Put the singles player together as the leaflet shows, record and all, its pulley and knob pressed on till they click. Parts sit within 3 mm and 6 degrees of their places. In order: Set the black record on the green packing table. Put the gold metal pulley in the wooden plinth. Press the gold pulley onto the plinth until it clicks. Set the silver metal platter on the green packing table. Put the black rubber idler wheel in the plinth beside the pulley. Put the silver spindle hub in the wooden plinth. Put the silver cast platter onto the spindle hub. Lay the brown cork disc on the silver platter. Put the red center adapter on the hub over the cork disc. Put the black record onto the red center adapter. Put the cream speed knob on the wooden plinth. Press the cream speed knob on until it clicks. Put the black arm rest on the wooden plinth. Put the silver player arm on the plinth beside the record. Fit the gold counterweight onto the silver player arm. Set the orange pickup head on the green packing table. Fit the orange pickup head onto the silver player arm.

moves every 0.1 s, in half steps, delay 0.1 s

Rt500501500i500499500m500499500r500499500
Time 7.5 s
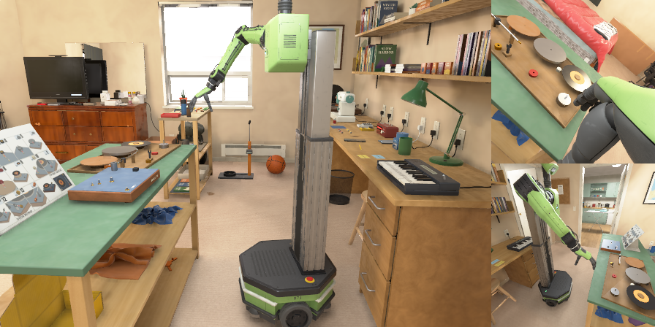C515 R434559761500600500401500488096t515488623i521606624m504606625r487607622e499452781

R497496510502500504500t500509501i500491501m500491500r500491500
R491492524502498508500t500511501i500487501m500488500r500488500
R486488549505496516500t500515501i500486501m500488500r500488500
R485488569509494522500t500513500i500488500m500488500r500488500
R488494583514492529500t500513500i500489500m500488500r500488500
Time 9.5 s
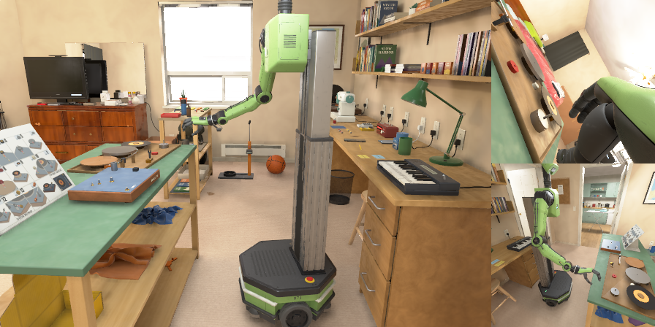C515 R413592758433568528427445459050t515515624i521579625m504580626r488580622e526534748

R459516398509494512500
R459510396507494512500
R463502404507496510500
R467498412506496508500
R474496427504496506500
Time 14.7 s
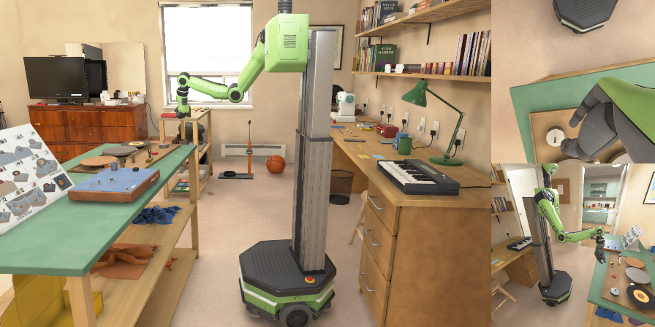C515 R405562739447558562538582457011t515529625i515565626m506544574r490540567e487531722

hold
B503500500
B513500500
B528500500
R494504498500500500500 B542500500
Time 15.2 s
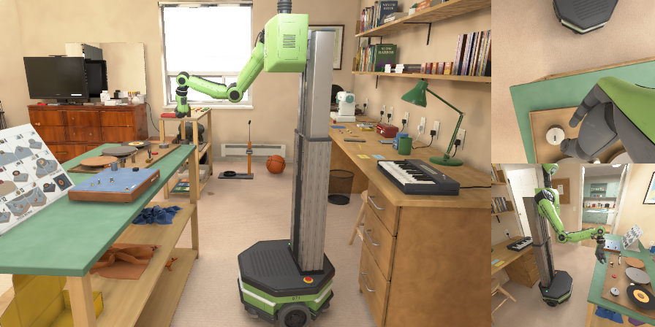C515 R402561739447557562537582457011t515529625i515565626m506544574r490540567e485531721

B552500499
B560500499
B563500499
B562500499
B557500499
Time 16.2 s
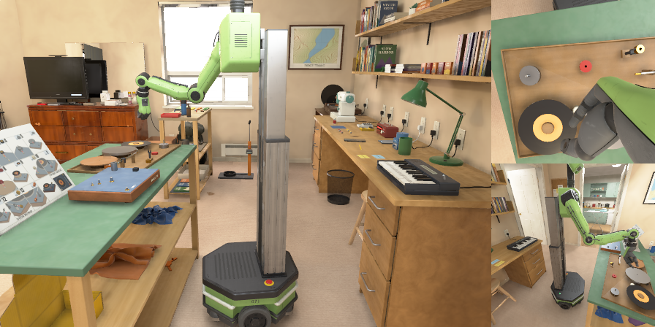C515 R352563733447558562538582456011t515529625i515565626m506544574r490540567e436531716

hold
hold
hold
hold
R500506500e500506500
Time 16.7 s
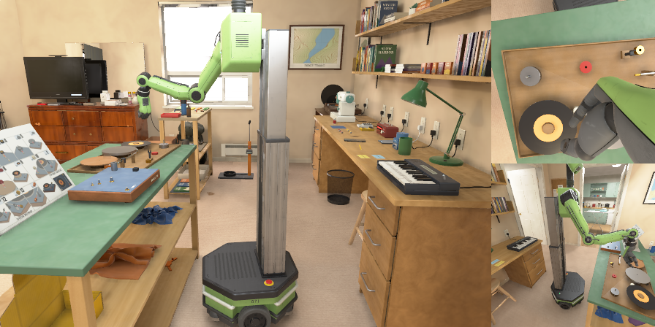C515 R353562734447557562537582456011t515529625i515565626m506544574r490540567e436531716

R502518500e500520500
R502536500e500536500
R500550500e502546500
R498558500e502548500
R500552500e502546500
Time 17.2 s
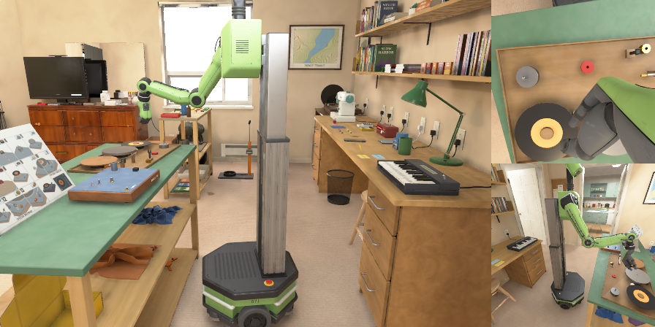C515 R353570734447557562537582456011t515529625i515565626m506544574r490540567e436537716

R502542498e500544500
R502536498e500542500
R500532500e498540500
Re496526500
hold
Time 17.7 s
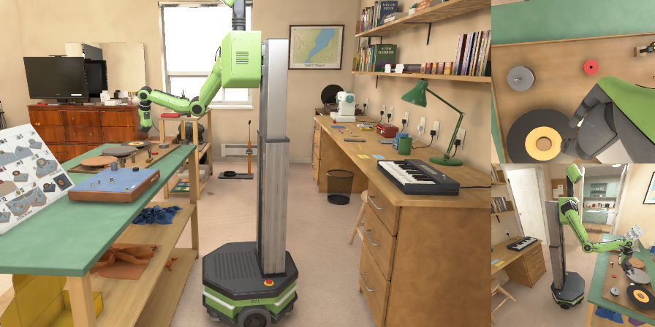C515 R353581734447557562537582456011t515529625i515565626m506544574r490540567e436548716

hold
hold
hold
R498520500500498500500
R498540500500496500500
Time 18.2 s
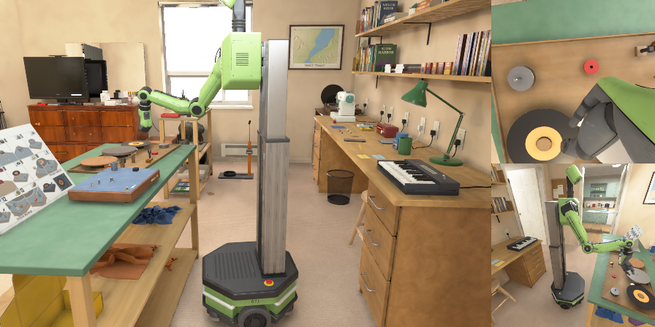C515 R353581734447557562537582457011t515529625i515565626m506544574r490540567e435550716

R500558500500496500500
R502568500500494500500
R504566500500494500500
R504556500500494500500
R504542500
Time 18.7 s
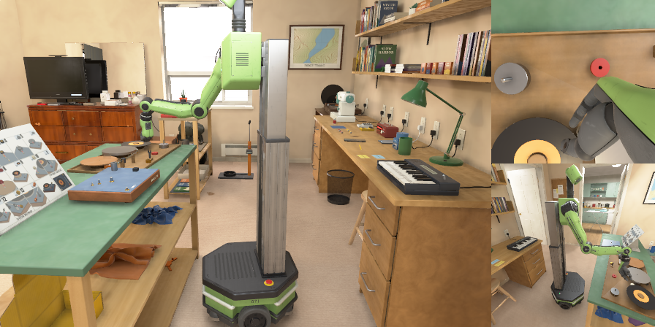C515 R353596734444558560539582458011t515529625i515565626m506544574r490540567e438552715

R504528500
hold
R500504498
R500500498500498500500
hold
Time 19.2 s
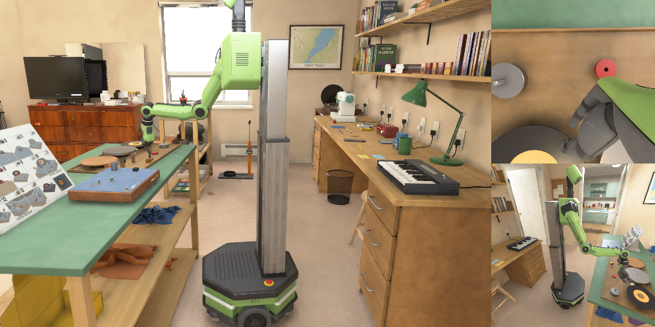C515 R354601734444558559540582458011t515529625i515565626m506544574r490540567e440552715

hold
R494508504500502500500
R489516511
R487518513
R489518511
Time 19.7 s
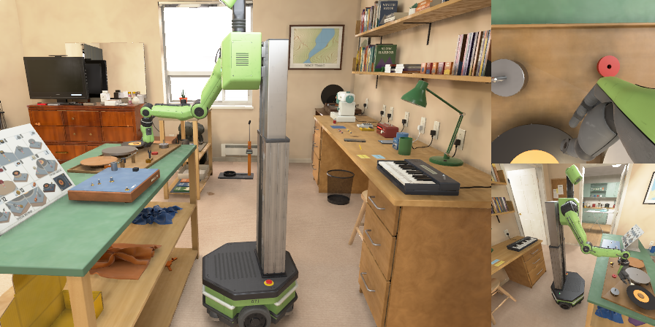C515 R352603735444558559540582458011t515529625i515565626m506544574r490540567e438552715

R490516508500502500500
R490512508
R488508509
R489506511500502500500
R487502511
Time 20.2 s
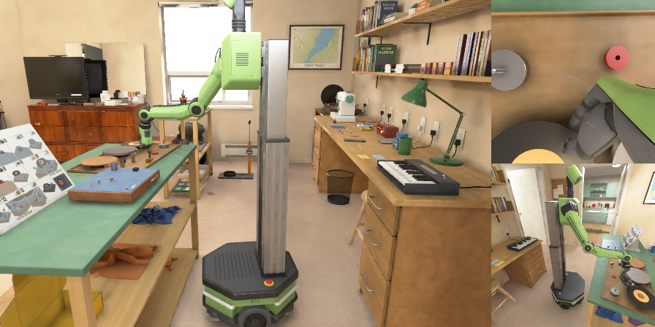C515 R350607738444558560540582458011t515529625i515565626m506544574r490540567e435549715

R488500509500502500500
R492500504
hold
R500500500
Rt500506500i501495500
hold
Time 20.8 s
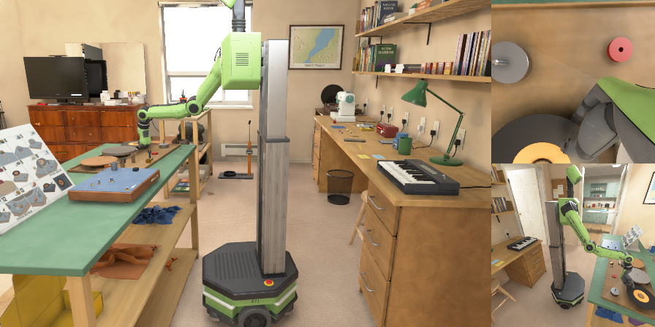C515 R348607740445558561539582457011t515529625i515565626m506544574r490540567e432547715

Rt500506500i501494500
Rt500506500i500494500
Rt500505500i500495500
Rt500505500i501494500
Rt500506500
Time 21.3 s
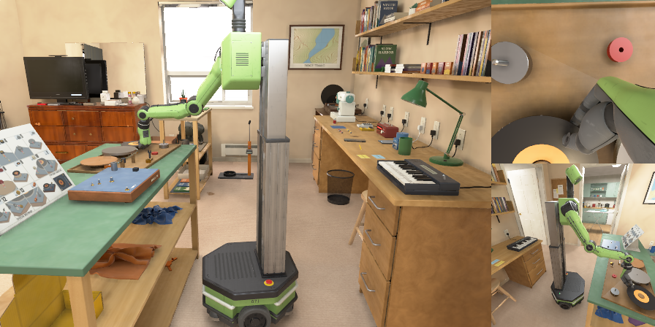C515 R348607740445558561539582458000t515537625i516557626m506544574r490540567e432547715

Rt500504498i501495498r500500499
Rt500509497i501490496m500500498r500500497
Rt501512495i502487495m500500497
R500500500r500500497
Ri502490496m500500497r500500497
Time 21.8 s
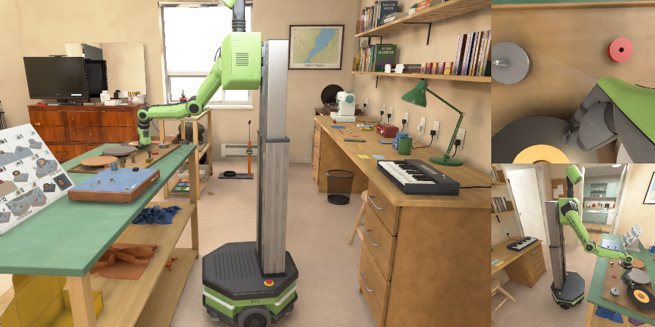C515 R348607740445558561539582458000t515539625i516554625m506544572r490540564e432547715

R502502502502496502500m500500497r500500497
R504500506504490506500m500500497r500500497
R510498509508482510500m500500497r500500497
R513496513511478511500
R515496515513474515500m500500497r500501497
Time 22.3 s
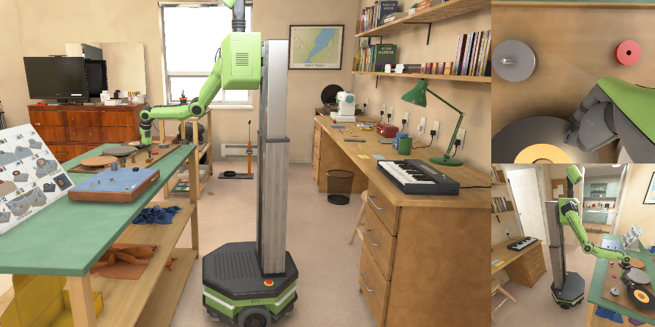C515 R349606741439553559538585463000t515540624i517554625m506544568r490540560e437550717

R515496515515472519500
R517494515515472521500t502510496m500500497
R515492517515474523500r500501499
R513492517515474525500
R511494517513474527500m500501498r500501499
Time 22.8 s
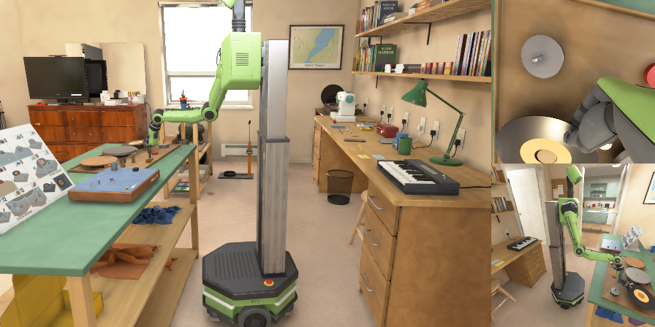C515 R352604745419534547529594482000t516540624i517553625m506544564r490541557e453556723

R509494518513476527500
R509492518511478527500
R509492516509480528500
R507490514509480526500
R507486510507484520500t502511496i501493497r500501500
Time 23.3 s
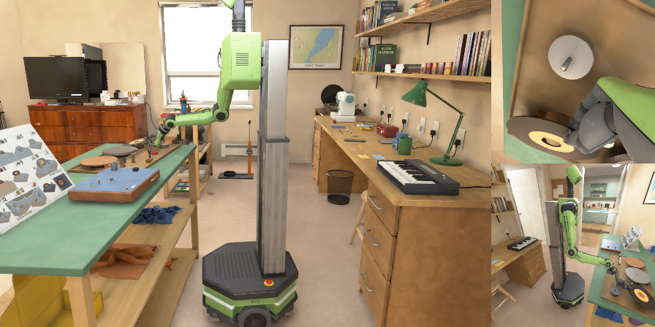C515 R353602748405508531508600497000t516540624i517552624m506545562r490542556e466558731

R504478508505488516500
R502468506503492514500
R500458504503496510500
R498444500
R498434498500504502500
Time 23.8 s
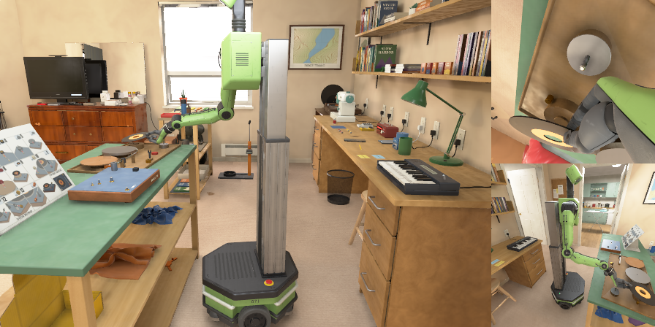C515 R354594750403494522494600501000t516540624i517552624m506545562r490543556e472556736

R496430500500508500500
R498430502500508500500
R504436506500508500500
R514448509500510498500
R527466517500510496500
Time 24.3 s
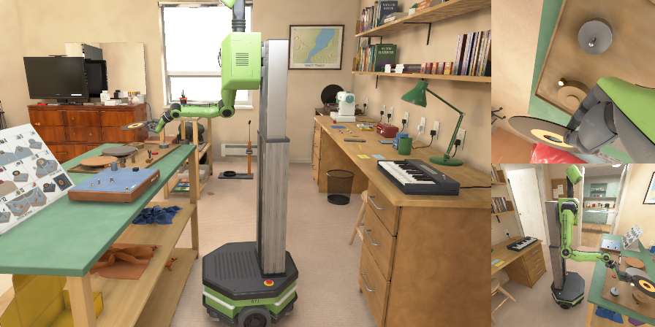C515 R355578750404493527494600502000t516540624i517552624m506545562r490543556e473553742

R541484524498510496500
R560504535498512494500
R574516544496514492500t503512496i500494498
R587522548495514490500
R592524545495516488500
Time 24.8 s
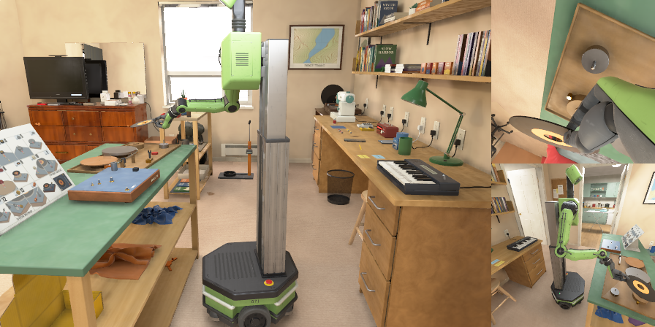C515 R367575758407499537499600500000t516540624i517552624m506545562r490543556e481546753

R592526539493522486500
R588528536491528486500
R580526530491532488500
R571526526492534490500
R569524526493538490500
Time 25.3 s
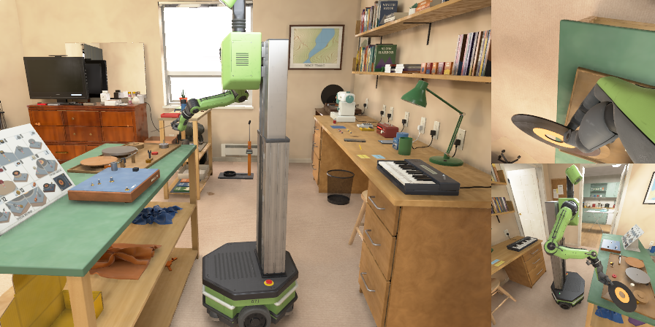C515 R391583768417512555510599492000t516540624i517553625m506545562r490543556e492533764

R571522524496538492500
R573518520496538492500
R575514520498538494500
R579510522500540496500
R587504524502538496500
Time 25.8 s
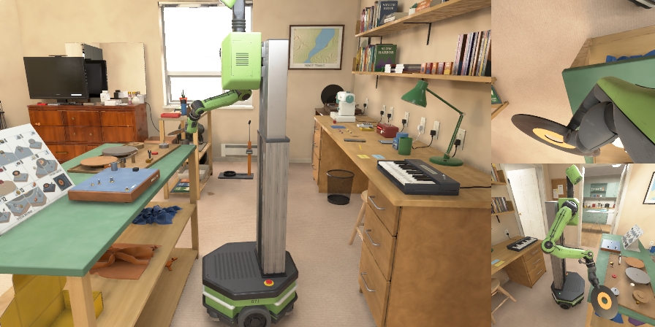C515 R411588775441521578512598484000t516540624i517553625m506545562r490543556e496531765

R595494525506538496500
R598486527510536497500
R599478525512536499500
R599474523514536501500
R597468519516534503500
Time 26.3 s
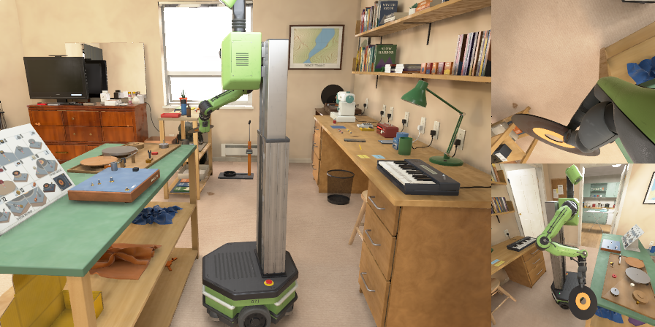C515 R436586783470517594509598485000t516540624i517553625m506545562r490543556e501521771

R593464517518532505500
R583462514518528507500
R571464510516524507500
R554468507514518505500
R542474504512514505500
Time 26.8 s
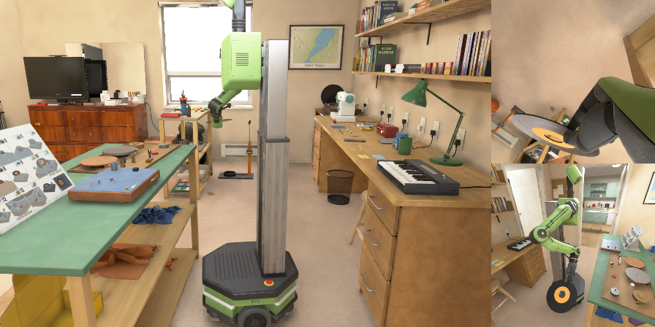C515 R460577787495502600502600498000t516540624i517553625m506545562r490543556e501507777

R530480502510512503500
R520486501506508504500
R510492501504504502500
hold
R500500500
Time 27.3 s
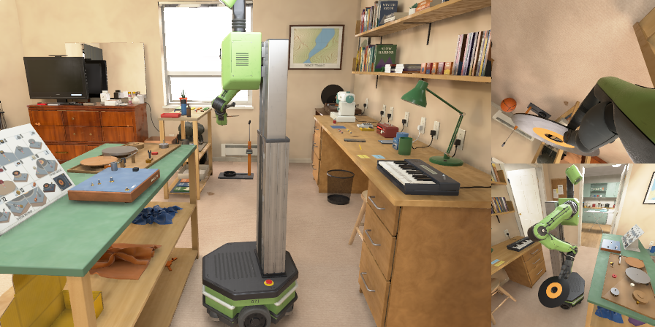C515 R468572788503494600498600506000t516540624i517553625m506545562r490543556e500503779

hold
hold
B499500503
B498500508
B496500514
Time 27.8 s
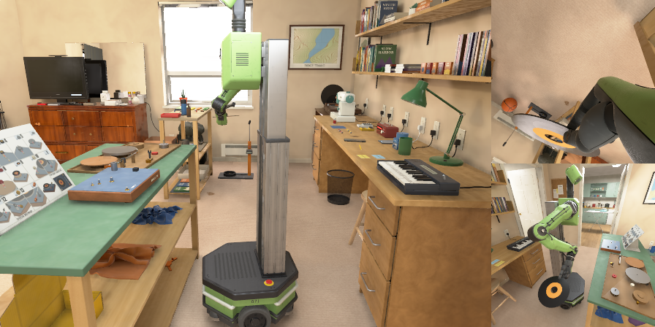C515 R467572788503494600499600506000t516540624i517553625m506545562r490543556e500503778

B494500520
B492500526
B491500532
B490500538
R498500498 B488500543
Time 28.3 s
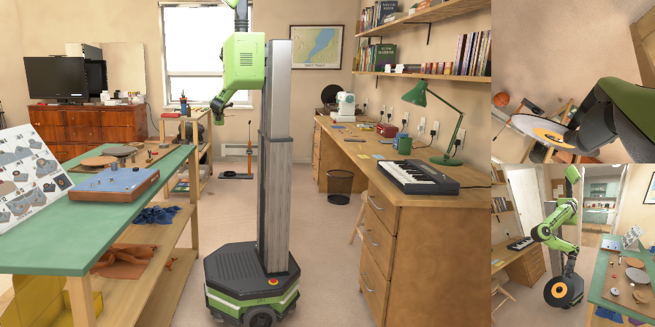C515 R461572785496494600498600506000t516540624i517553625m506545562r490543556e494503778

B486499548
B485499553
R500498500 B484499557
B482499561
B481499565
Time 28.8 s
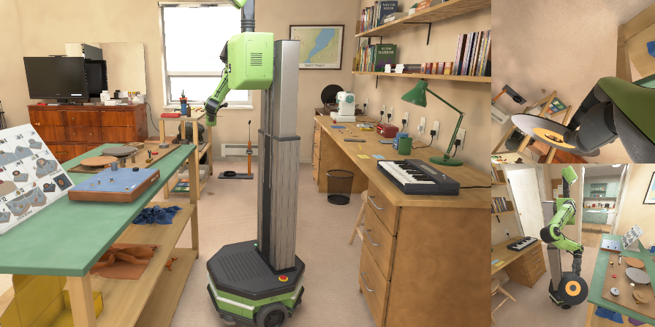C515 R446572777478494597497600505000t516540624i517553625m506545562r490543556e480504776

B480499570
B479499574
B477498578
B477498580
B477498582
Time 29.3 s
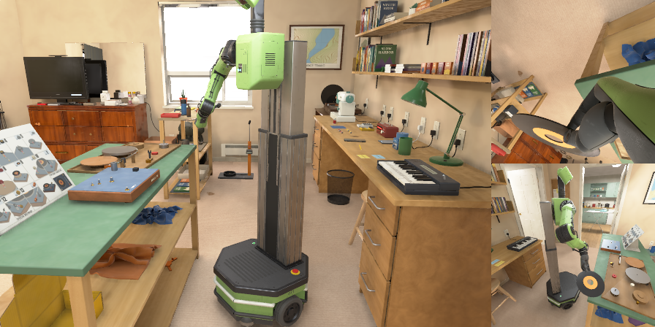C515 R428572760454494589496600504000t516540624i517553625m506545562r490543556e461504768

B476498584
B475498586
B474498587
B474498589
R500498498 B474498590
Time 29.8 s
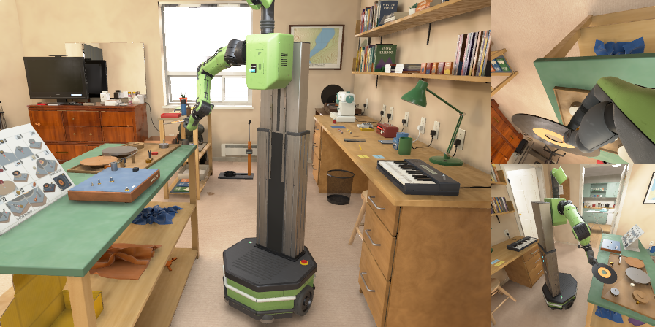C515 R413572736429494570495600503000t516540624i517553625m506545562r490543556e442504753

B475498590
B475498590
R500500500 B474497589
B474497588
B475498586
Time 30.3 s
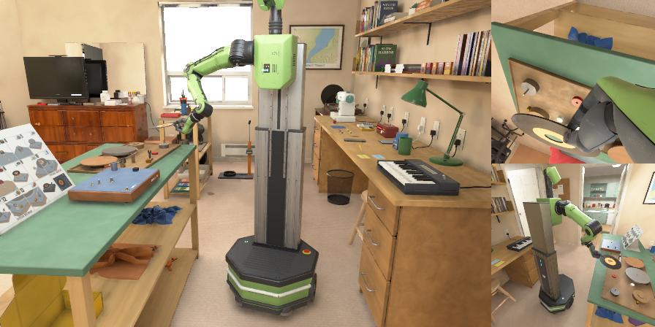C515 R405572705410494544494600501000t516540624i517553625m506545562r490543556e428504731

B476498583
B476498583
B477498581
B478498578
B478498575
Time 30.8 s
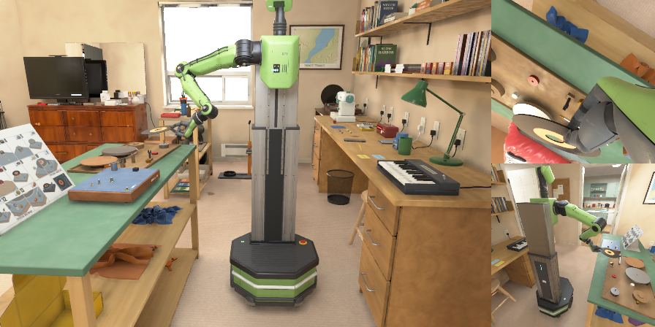C515 R408572676401494515494600499000t516540624i517553625m506545562r490543556e421504708

B479498571
B480498568
R500500502 B482498564
B483498558
B485498554
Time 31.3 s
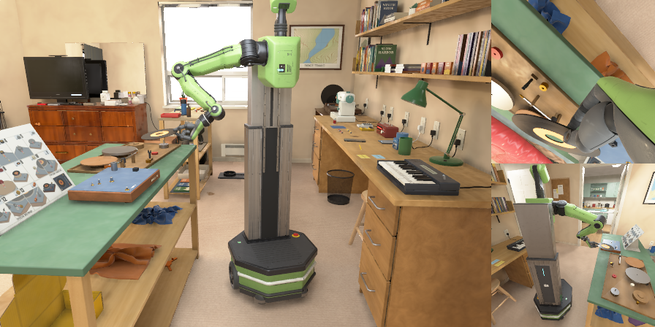C515 R417572654401494489495600498000t516540624i517553625m506545562r490543556e422504688

B486498549
B487499544
R500500500 B488499539
B490499534
B492499529
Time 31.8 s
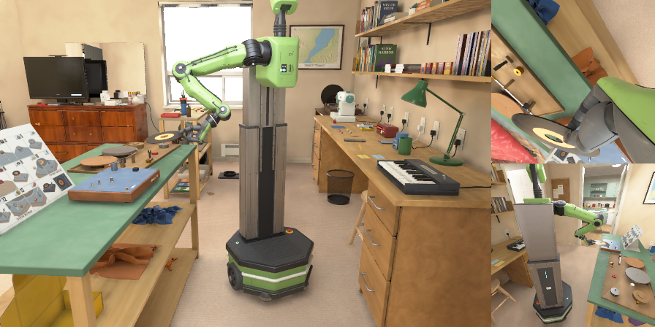C515 R426572640404494472495600497000t516540624i517553625m506545562r490543556e425504675

R500500500 B494499523
B496499518
R498500502 B497499513
hold
hold
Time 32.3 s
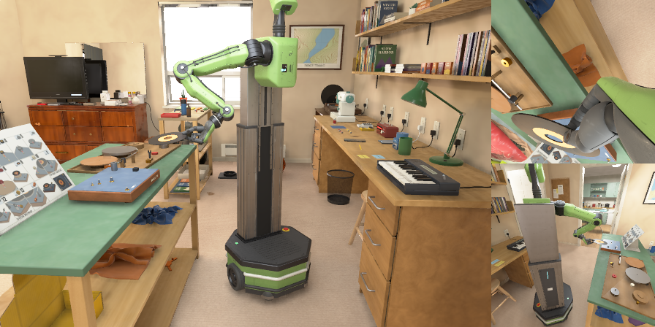C515 R431572635407494465495600497000t516540624i517553625m506545562r490543556e427503669

hold
hold
R490512495498504500500
R475528489496508500500
R461544482496514500500
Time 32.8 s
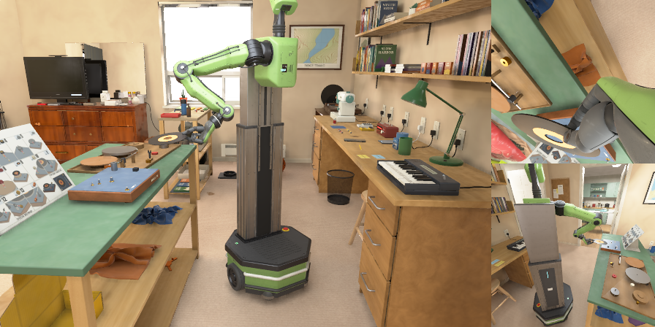C515 R430573635406494465495600496000t516540624i517553625m506545562r490543556e427504669

R451554478494518500500
R451558480492524500500
R459554484492528502500
R473550489492534502500
R486548495492536502500
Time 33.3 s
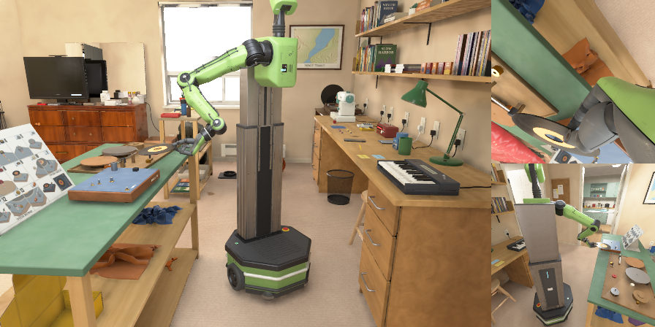C515 R418586630402492484493599492000t516540624i517553625m506545562r490543556e431517675

R498550500494536500500
R508550504498534498500
R516548503500530498500
R522542501502526496500
R520534499502520496500
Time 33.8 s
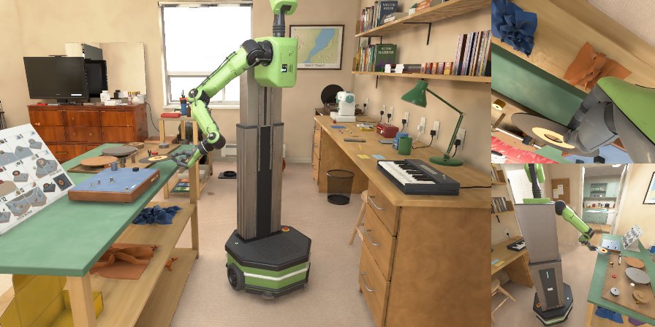C515 R418599631402491516490599491000t516540624i517553625m506545562r490543556e443536675

R516526499500514498500
R510522497500512498500
R508520496500510498500
R506520494500510498500
R502518494500510498500
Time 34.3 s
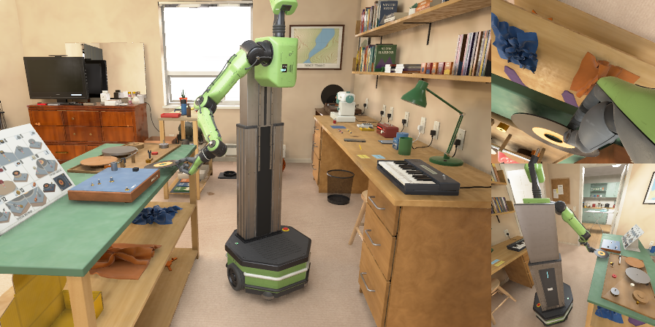C515 R421606631405493529491599493000t516540624i517553625m506545562r490543556e451543672

R502518494500508498500
R502514496500506498500
R502512502500498496500
R500508506500492494500
R503508512498484492500
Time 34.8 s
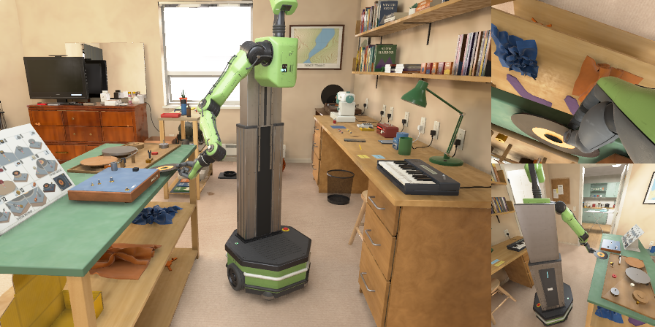C515 R422610630406495534492600494000t516540624i517553625m506545562r490543556e455546669

R505508516497480490500
R503510520497476488500
R499510520499474488500
R497508520499472488500
R497508522501470486500
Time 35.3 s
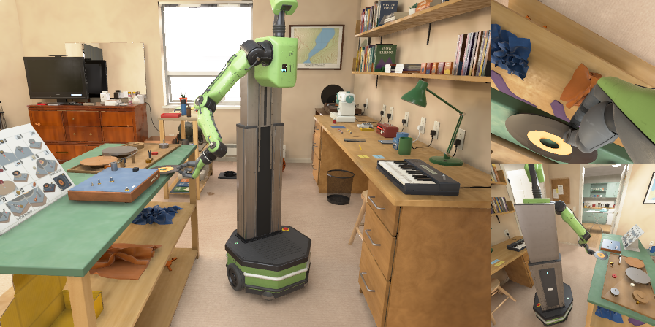C515 R422613634401504516503600492000t516541624i517553625m506545562r490543556e449542678

R499506522501472486500
R501506522503474486500
R505504520503478488500
R507502518503482490500
R507502512502488492500
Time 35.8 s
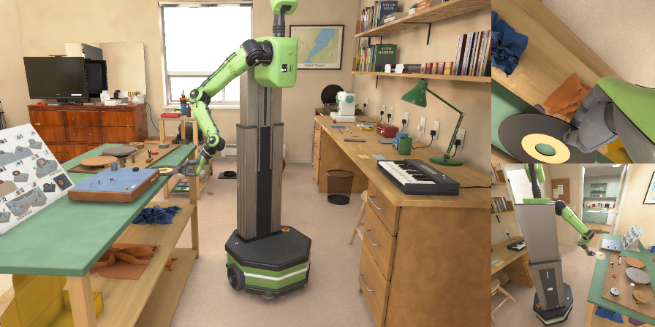C515 R422615638402516493516599496000t516541624i516553625m506545562r490543556e441534686

R504502508502492494500
R502500504
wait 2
R500500500500500500500t502506498i501496499
Rt500499500i500499500
Rt500498500i500501500
Rt500497500i499503500
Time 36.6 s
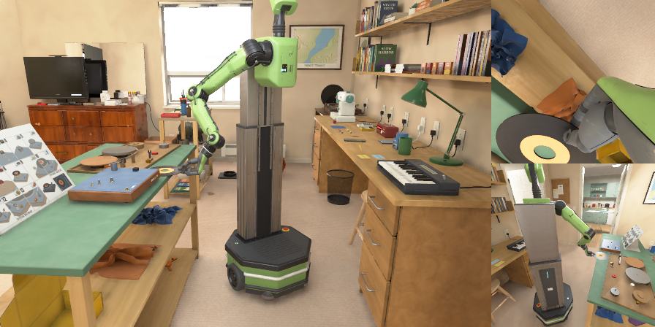C515 R423616640403520486520598498000t516541624i517554625m506545562r490543556e439531688

Rt500497500i499504500
Rt500494500i499507500m500500502r500499502
Rm500497504r500499505
Rt500495500m500500506r500499505
Rm500498506r500499505
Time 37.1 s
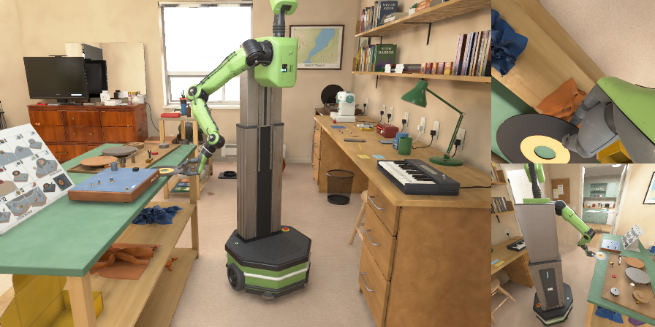C515 R423616640403520486520598498003t515534624i516560625m506544564r490542558e439531688

Rm500500507r500499505
R506498500r500499504
R516496499500504500500m500501504r500499503
R528494497500506500500
R538490496500508500500
